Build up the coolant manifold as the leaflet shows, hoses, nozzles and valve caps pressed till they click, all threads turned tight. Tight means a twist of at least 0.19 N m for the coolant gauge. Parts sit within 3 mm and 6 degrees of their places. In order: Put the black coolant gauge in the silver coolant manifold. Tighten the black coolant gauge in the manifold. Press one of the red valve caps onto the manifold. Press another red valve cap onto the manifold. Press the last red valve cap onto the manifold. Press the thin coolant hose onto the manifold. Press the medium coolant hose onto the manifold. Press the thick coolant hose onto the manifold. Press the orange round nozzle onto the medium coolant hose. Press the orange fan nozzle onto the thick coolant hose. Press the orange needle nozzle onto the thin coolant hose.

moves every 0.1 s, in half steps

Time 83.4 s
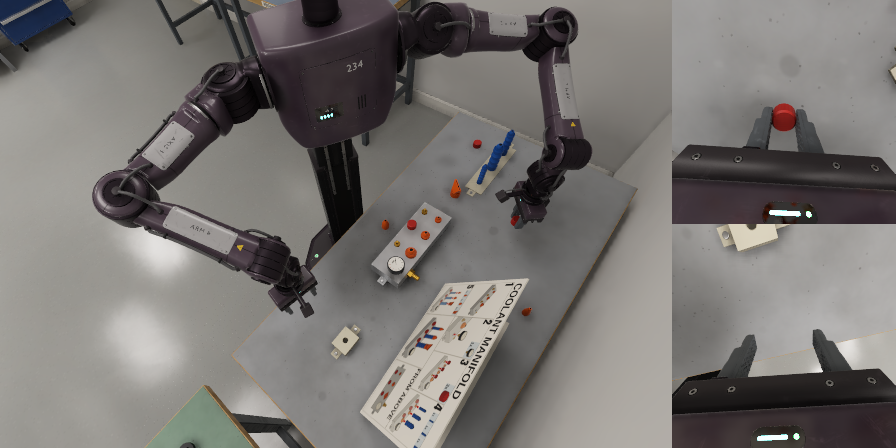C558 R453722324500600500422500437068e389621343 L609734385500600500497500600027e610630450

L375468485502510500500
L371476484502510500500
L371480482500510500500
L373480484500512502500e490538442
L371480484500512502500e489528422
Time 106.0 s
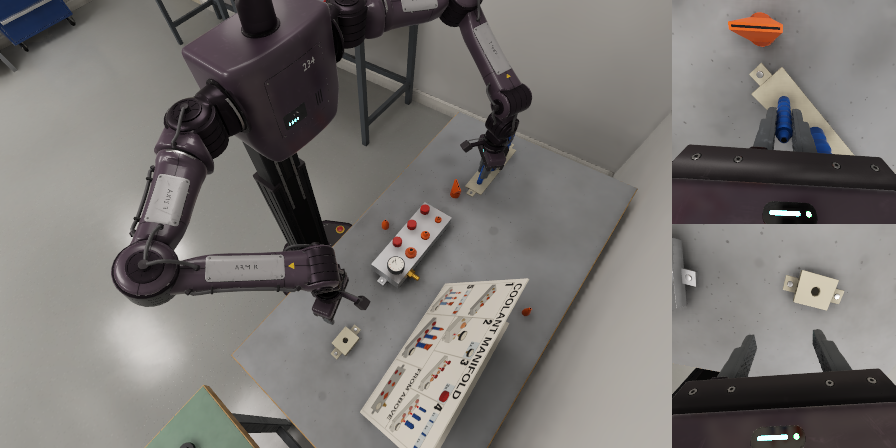C558 R476722319500600500463500407068e411621304 L595735432500600500493500600017e564623485

hold
hold
hold
L496468501
L491436495e498470512
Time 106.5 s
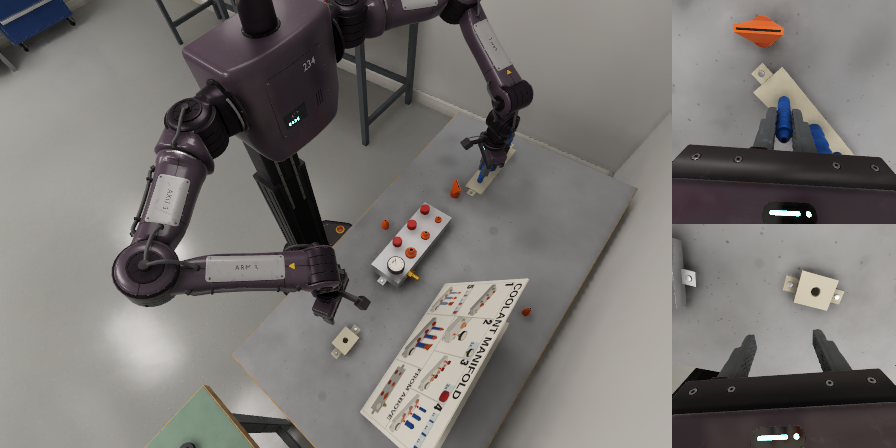C558 R476722319500600500463500407068e411621304 L594732432500600500493500600017e564622486

L466422469
L437424443
L418438424
L409454413
L406466408
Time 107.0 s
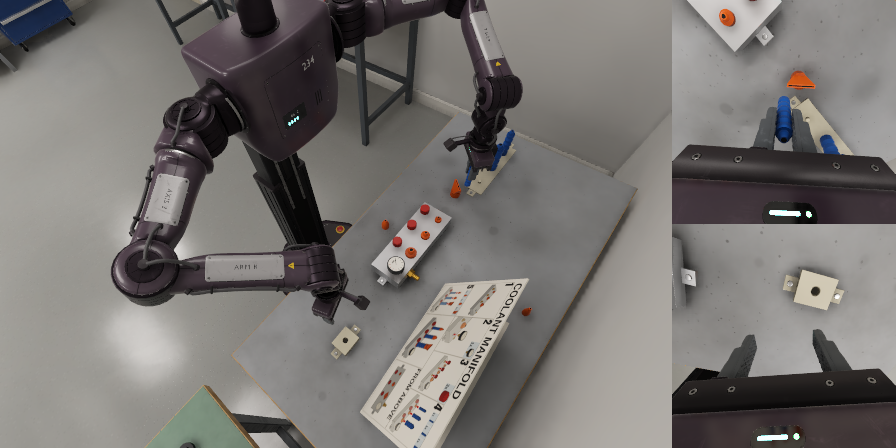C558 R476722319500600500463500407068e411620304 L575713413500600500493500600017e565616482

Re504502501 L405474410e515496423
L410482419498502500500e511496419
L419488426e507498418
Re504498499 L439498445
L459504464
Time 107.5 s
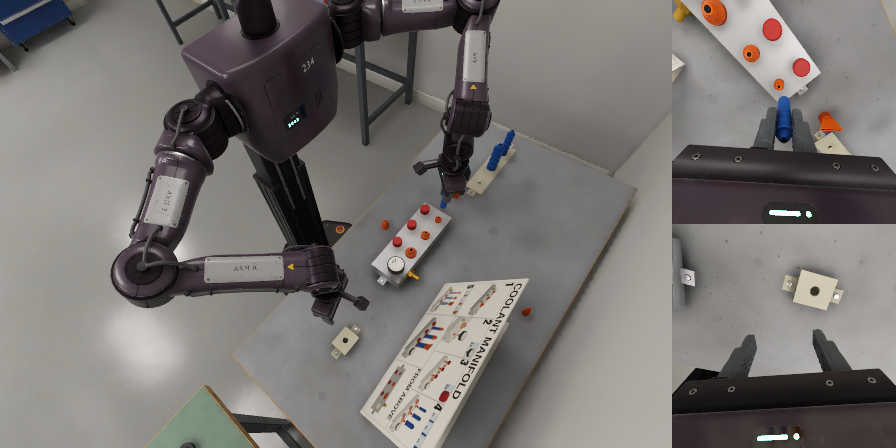C558 R476723319500600500463500407068e411621304 L556710394501600500494500600017e568616462

L480506483
hold
hold
hold
hold
hold
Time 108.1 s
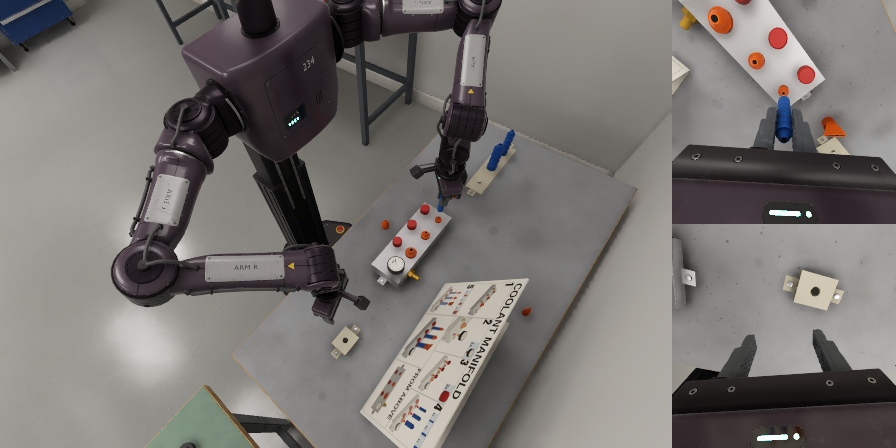C558 R476722319500600500463500407068e411620304 L553711391500600500494501600017e568616459

hold
hold
hold
L502520502
L504538503500500502500
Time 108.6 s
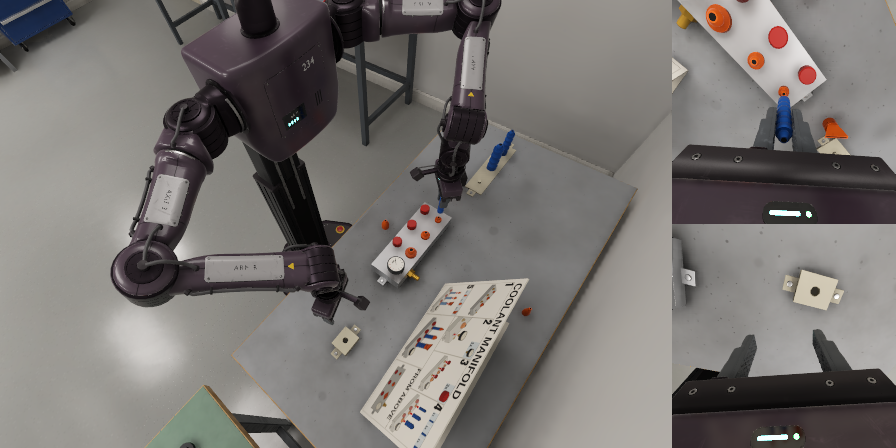C558 R476722319500600500463500407068e411620304 L554714391500600500494500600017e568617459

L502542502
L502536500
L500528502
L498518502
L498514502
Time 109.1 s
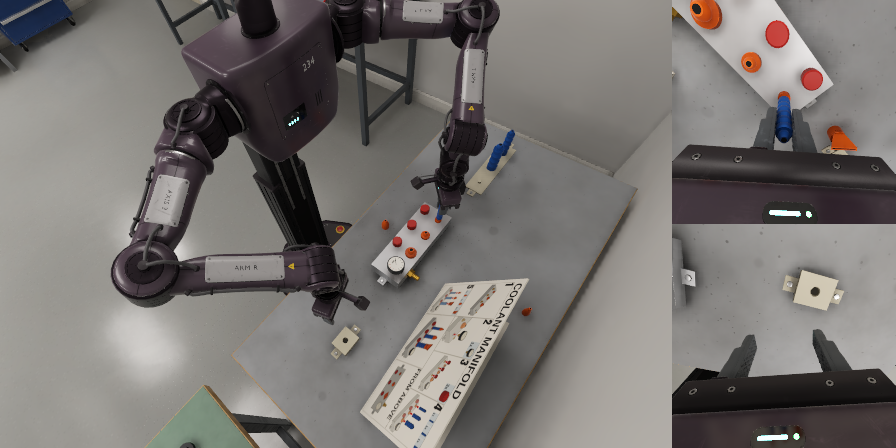C558 R476722319500600500463500407068e411620304 L554722391499600500494500600017e567622457

L498514502
L500516502
L500516502
L502518502
L502516502
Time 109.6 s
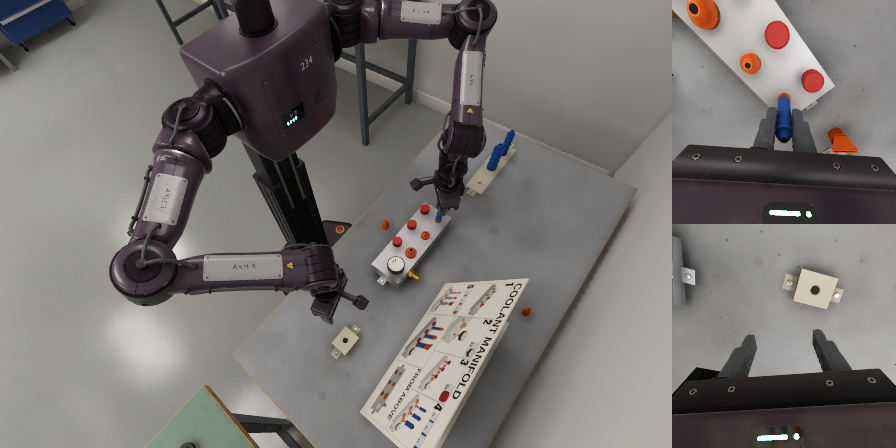C558 R476722319500600500463500407068e411620304 L554724391500600500494500600017e567622456

L502510502
L501502504
L501500504
hold
hold
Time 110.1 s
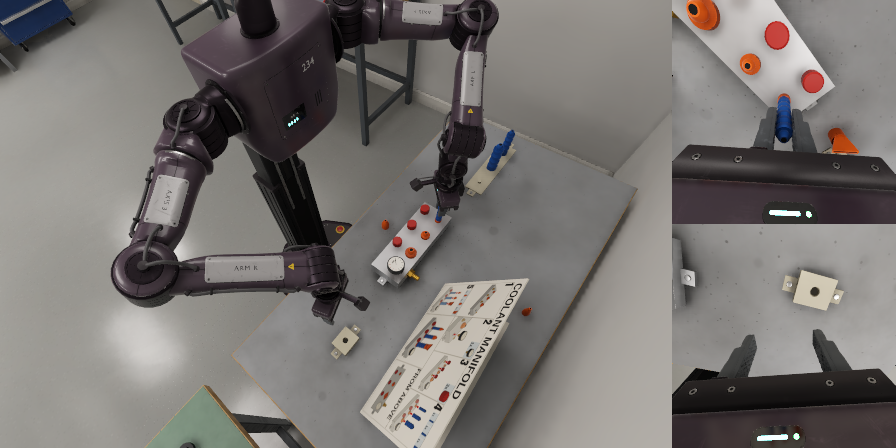C558 R476722319500600500463500407068e411620304 L554724391500600500494500600017e567623457

L499498504
hold
hold
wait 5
L499498504500500500519
hold
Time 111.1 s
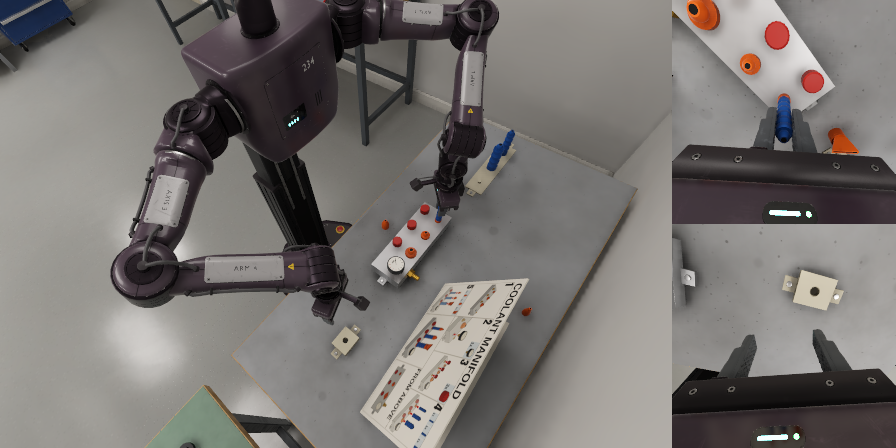C558 R476722319500600500463500407068e411620304 L554724391500600500494500600017e567623457

hold
hold
L498498502
hold
hold
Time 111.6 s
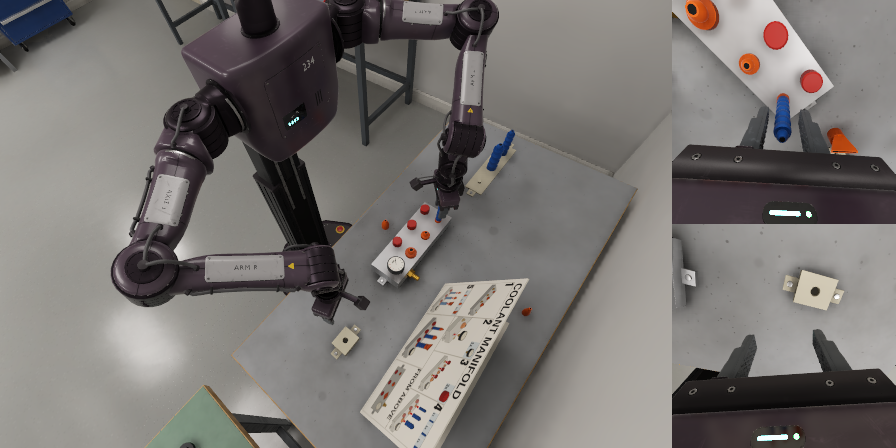C558 R476722319500600500463500407068e411620304 L554724391500600500494500600036e567622457

L500482500
L502456502
L507428509
Re504498499 L511406522500500500511e502444529
L528418548e501438553
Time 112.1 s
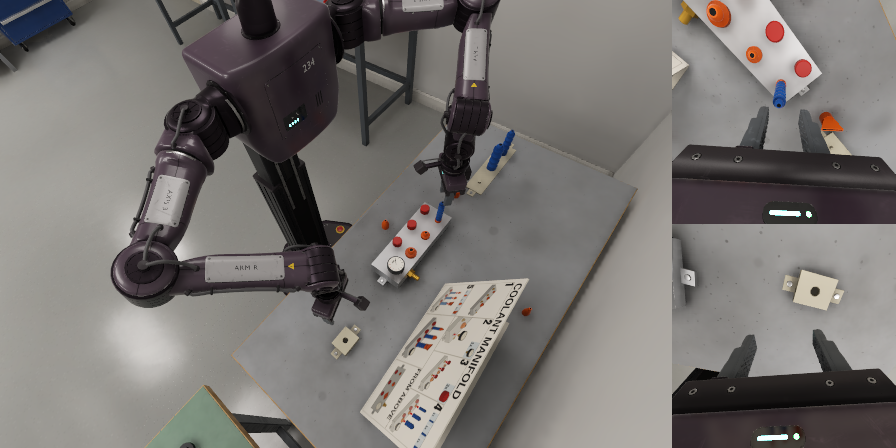C558 R476723319500600500463500407068e411620304 L556707394500600499494501600036e568615462

Re504502501 L549450582e493450578
L563480600e487472591
L566500604e483498597
L569506602e478508588
L571508599
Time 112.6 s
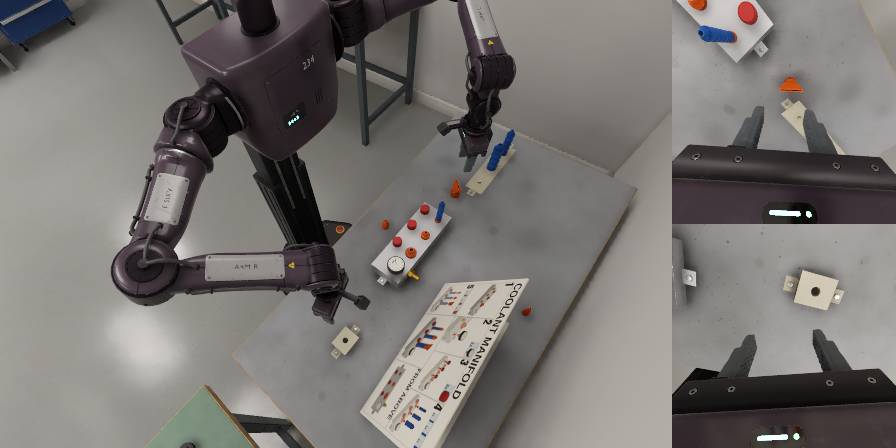C558 R476722319500600500463500407068e411620304 L574704421499600499494501600047e563609487

L576508593
L578508590
L583508586
L587508583
L592508577
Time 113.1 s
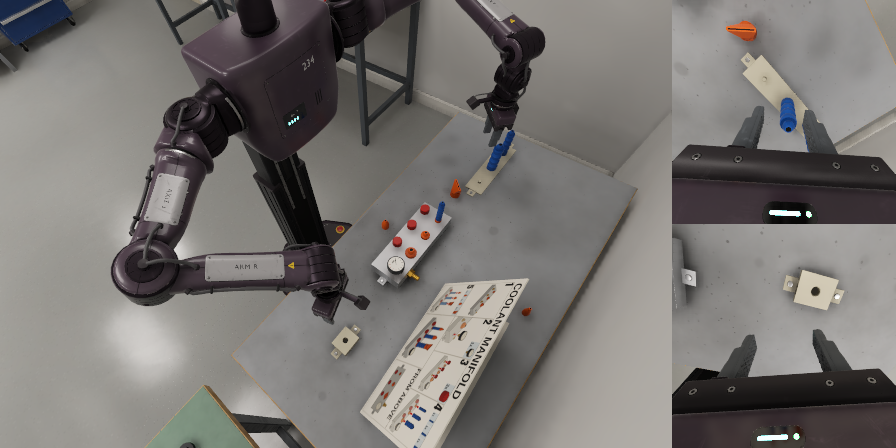C558 R476722319500600500463500407068e411620304 L598706445499600499494501600047e557612501

L593508573
L588510567
L579512559
L560516547
L540518530
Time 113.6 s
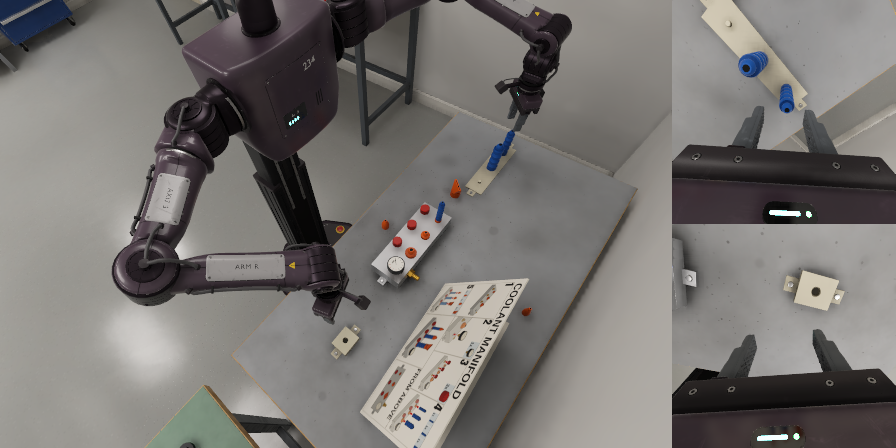C558 R476722319500600500463500407068e411620304 L618710461499600499494501600047e560613497

L520514517
hold
hold
hold
hold
L498498500
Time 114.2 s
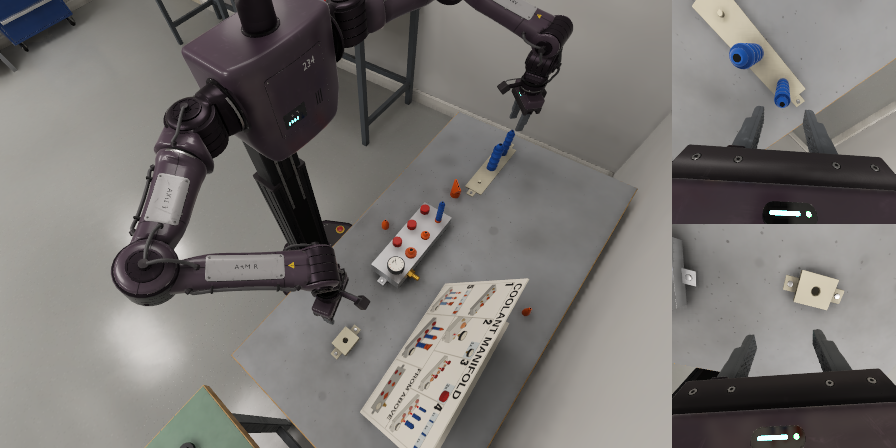C558 R476722319500600500463500407068e411620304 L621712463500600500494500600047e560614495

L498504500
L494528497e508502483
L495550495
L495560495500500498500
L494564499
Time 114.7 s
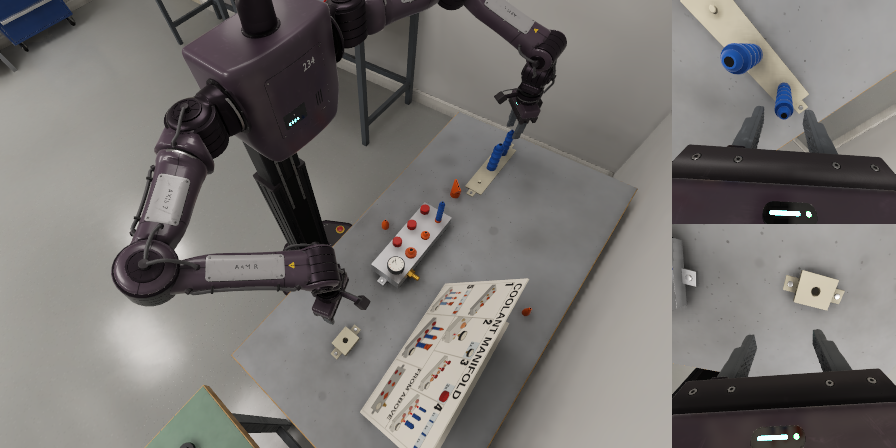C558 R476722319500600500463500407068e411620304 L621720462500600500494500600047e562616492

L496552501
L498534502
L498514500
hold
hold
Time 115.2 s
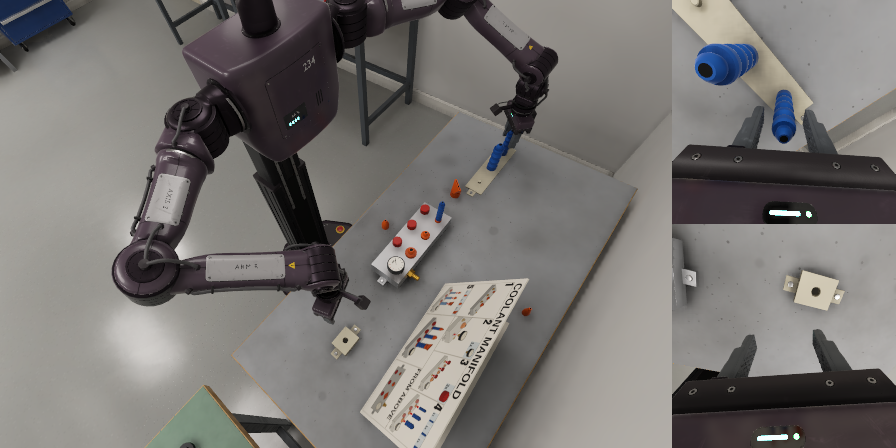C558 R476722319500600500463500407068e411620304 L621731462500600500494500600047e563620489

L496496499500500500465
hold
hold
L498498502
hold
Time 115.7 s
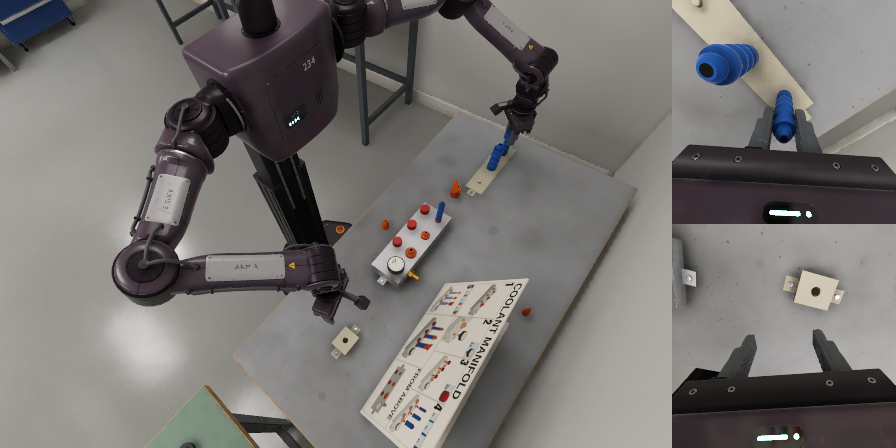C558 R476722319500600500463500407068e411620304 L621731462500600500494500600024e563620489

hold
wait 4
L494498499
hold
hold
L496492499
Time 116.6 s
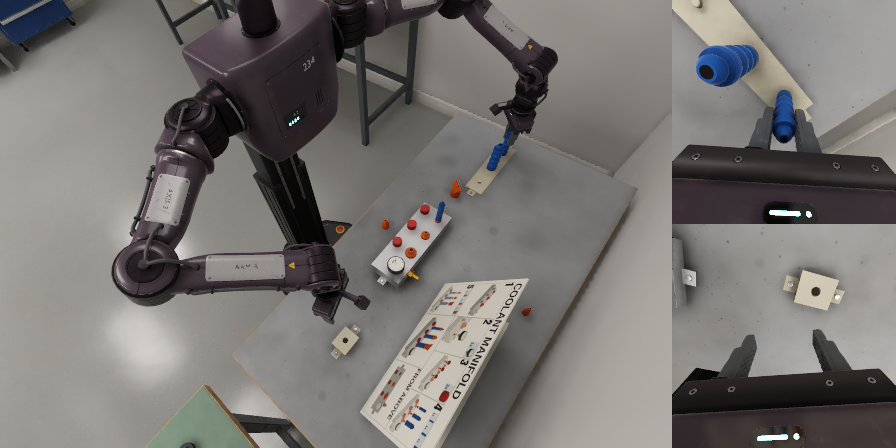C558 R476722319500600500463500407068e411620304 L621731462500600500494500600023e563620489

L496466499
L496434497
L493402495
L486382488
L472378470
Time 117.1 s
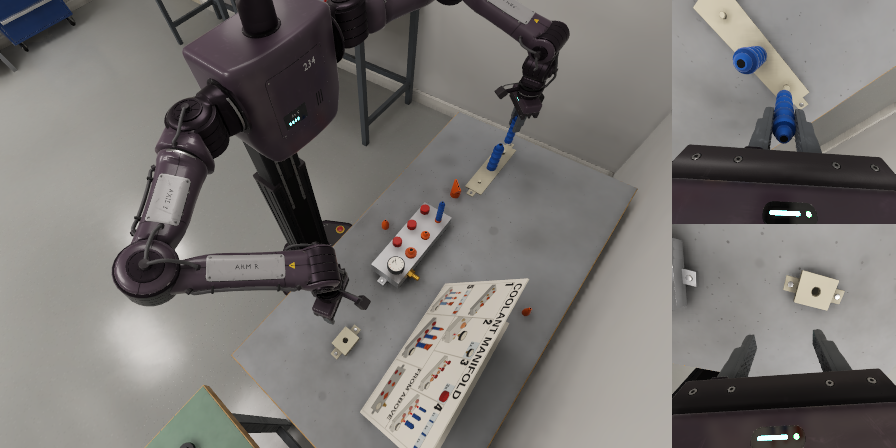C558 R476722319500600500463500407068e411620304 L620711460501600499494501600023e560613496

L457388450
L441412427e501472494
L432438410e509474479
L425462401502500500500e515476466
L419482398e518476456
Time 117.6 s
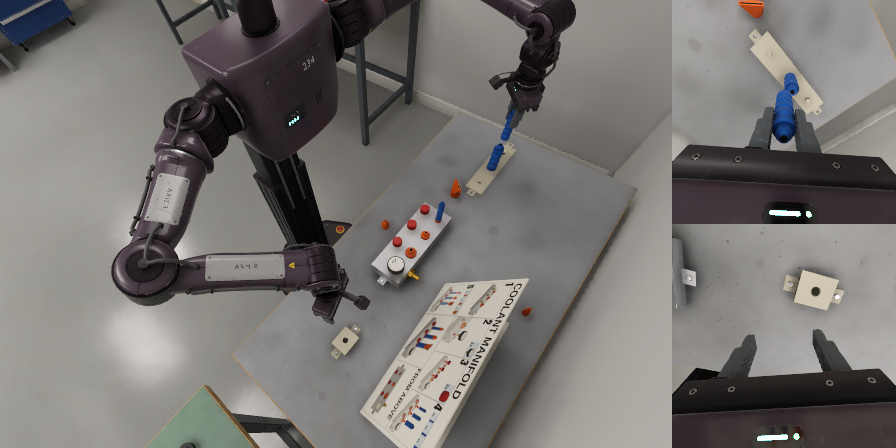C558 R476722319500600500463500407068e411620304 L604690440501600500494500600023e559607496

L418494396e520472446
L418498396e521474436
L415498399e520478428
L413498399e519482422
L413498401e512470411
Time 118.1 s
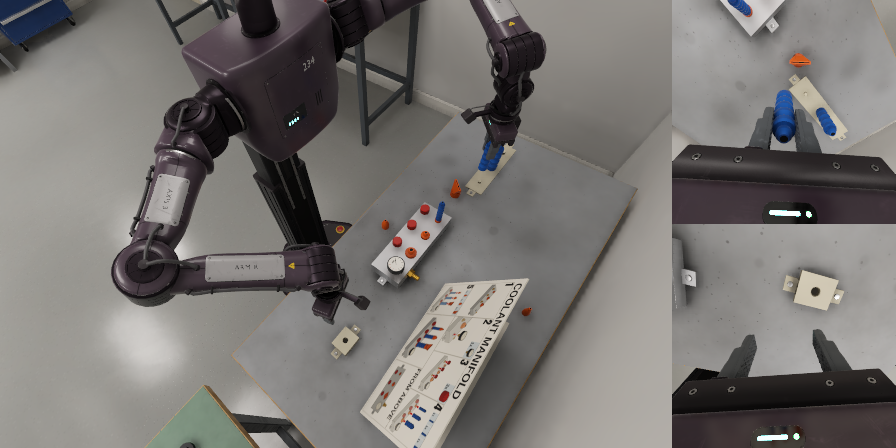C558 R476722319500600500463500407068e411620304 L582689411501600501494499600023e564600480

L410498405e507472406
L405498412
L398500417
L395506425
L398520433e491506408
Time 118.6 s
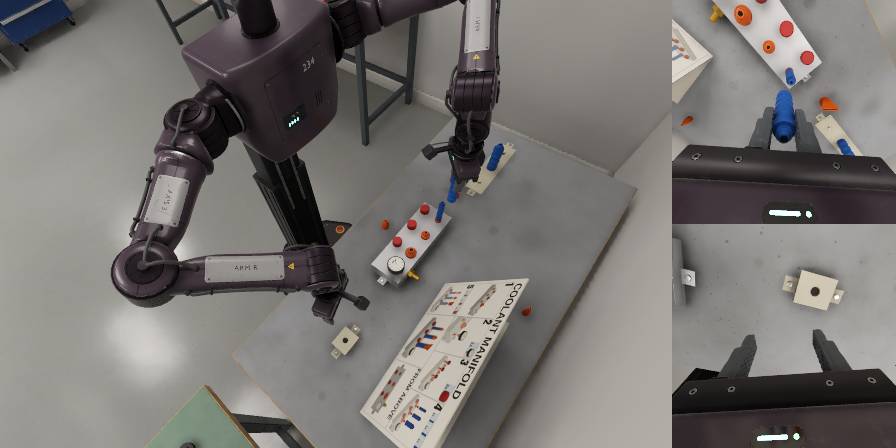C558 R476722319500600500463500407068e411620304 L555690386501600501494499600023e565597455

L418548448
L442570466
L470568484
L490552497
L499528504
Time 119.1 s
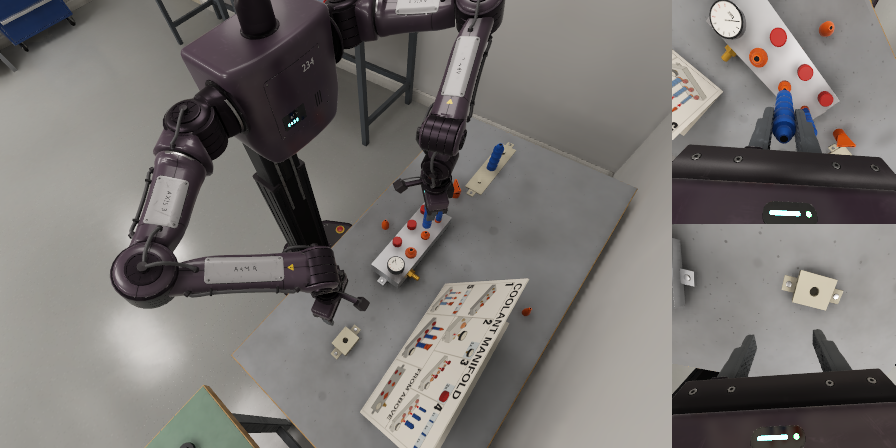C558 R476723319500600500463500407068e411620304 L542706377500600501494499600023e564604440

hold
hold
hold
hold
hold
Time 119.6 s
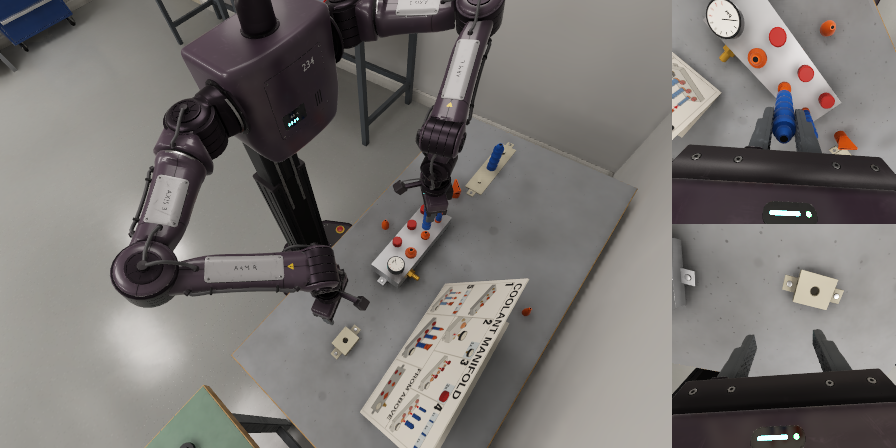C558 R476722319500600500463500407068e411620304 L542707377500600500494500600023e564605440

L501498504
L503500506
hold
L499498504500498500500
L500498502
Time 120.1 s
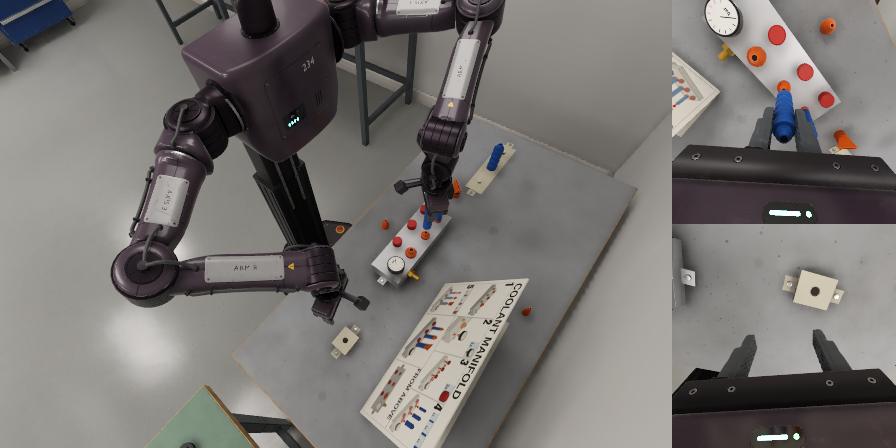C558 R476722319500600500463500407068e411620304 L542707378500600500494500600023e564605440

hold
L500510502
L500528502
L502538502498500500500
L502536502
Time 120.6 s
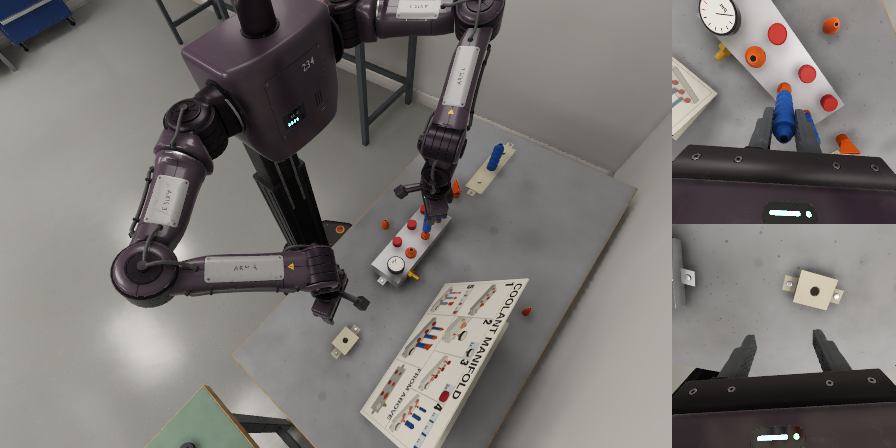C558 R476722319500600500463500407068e411620304 L542712377500600500493500600023e564608439

L501530504
L499524504
L497520504e497510492
L500518502e497504490
L500516502
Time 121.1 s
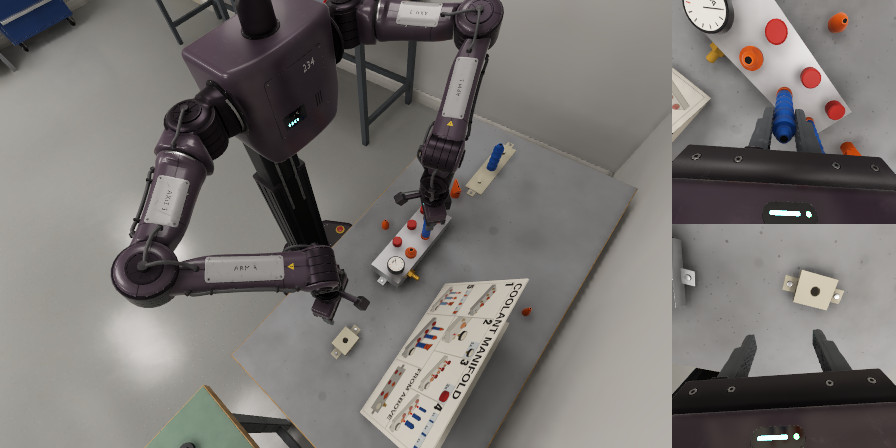C558 R476722319500600500463500407068e411620304 L542719378500600500493500600023e563612438

L500518502
L500522502
hold
L500516502
L500506502
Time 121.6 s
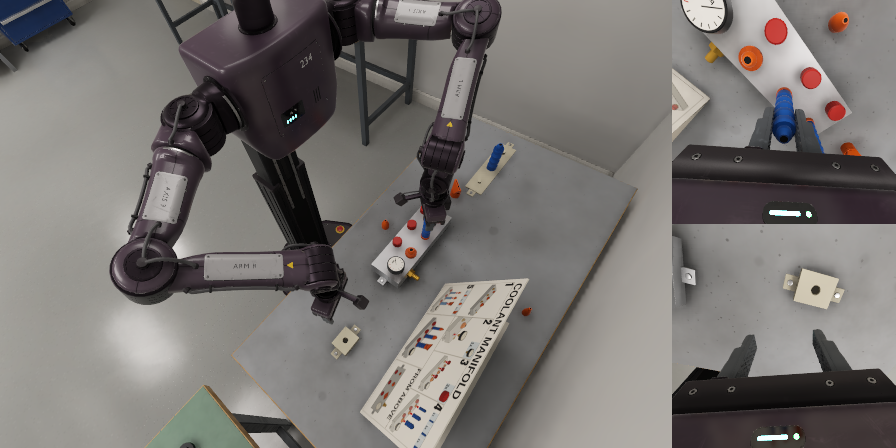C558 R476722319500600500463500407068e412620304 L542720378501600500493500600023e563612437

L500502502
hold
hold
hold
hold
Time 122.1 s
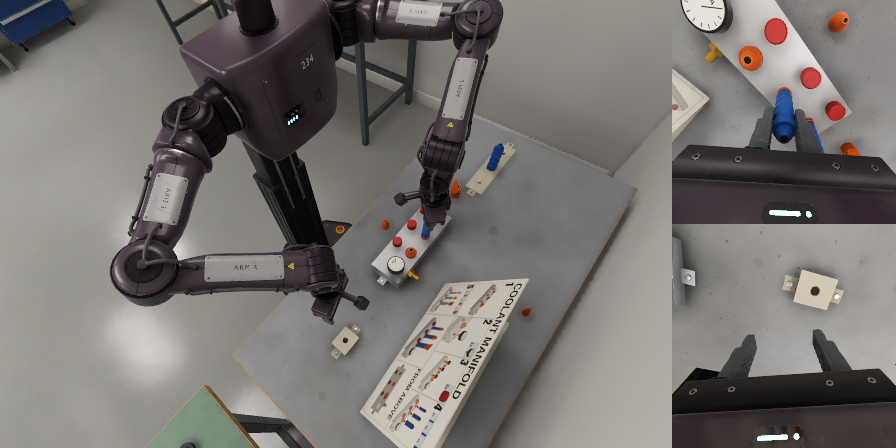C558 R476722319500600500463500407068e412620304 L542720378500600500493500600023e563612438

L500500500
L500500500500500500519
hold
hold
hold
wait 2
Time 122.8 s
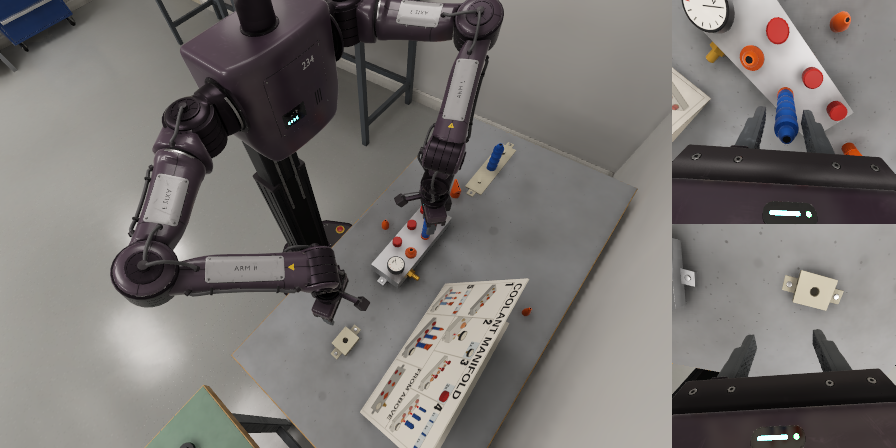C558 R476723319500600500463500407068e411620304 L543720377500600500493500600042e563612437

L497492506
L499470504
L501446504
L508422515
L516410528500500500511
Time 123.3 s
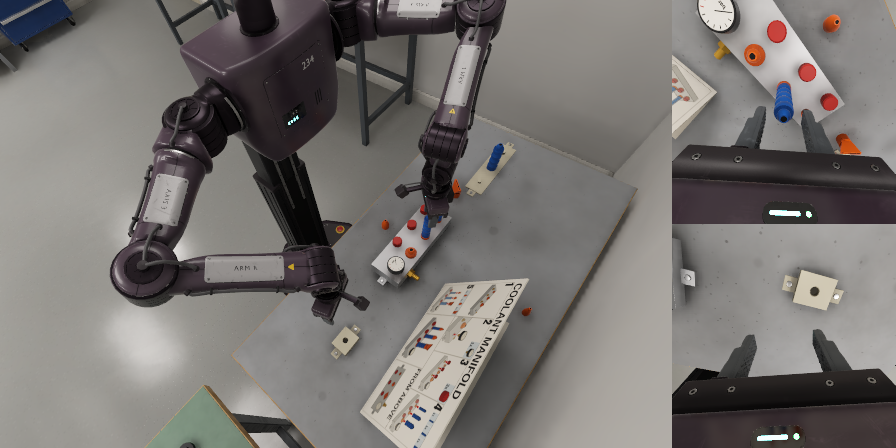C558 R476722319500600500463500407068e411620304 L543709379501600500493500600042e564606442

L536432560
L556466589e513476597
L567492602e508488604
L567506602
L569512600
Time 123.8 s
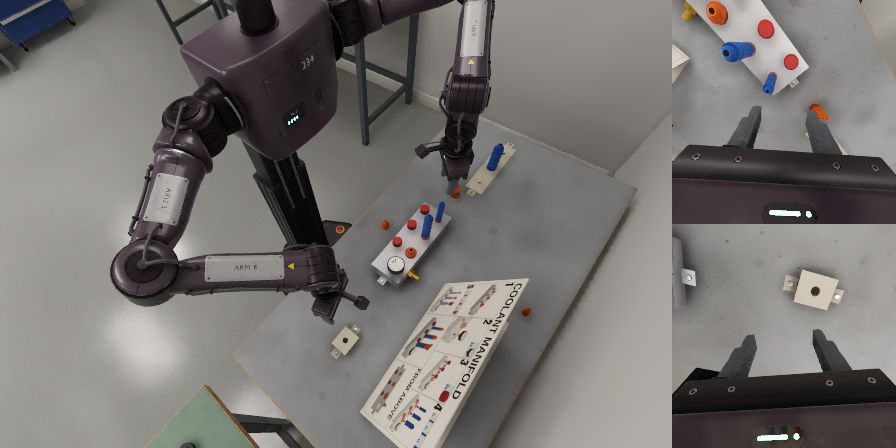C558 R476722319500600500463500407068e411620304 L558700401500600500493500600053e567601468

L574512595
L574512591
L579512588500500500500e481508566
L585512583
L588510577
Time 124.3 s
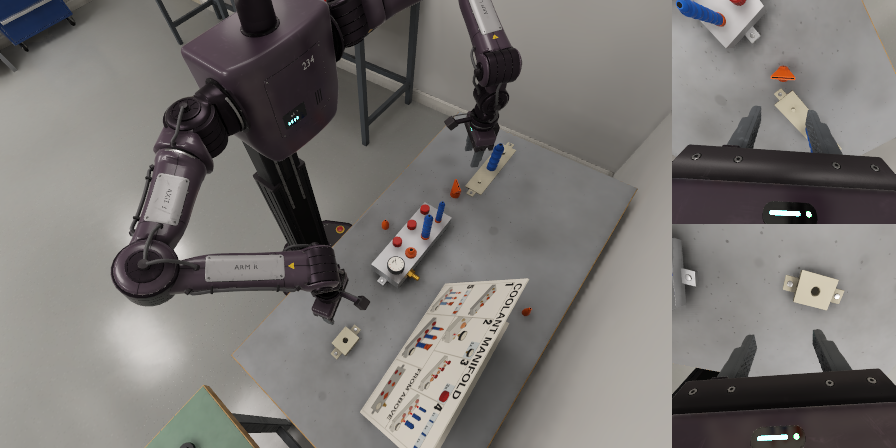C558 R476722319500600500463500407068e411620304 L580704425500600499493501600053e562605491

L591512573502500500500
L591514571
L584516562
L571518554
L549518539e508516489
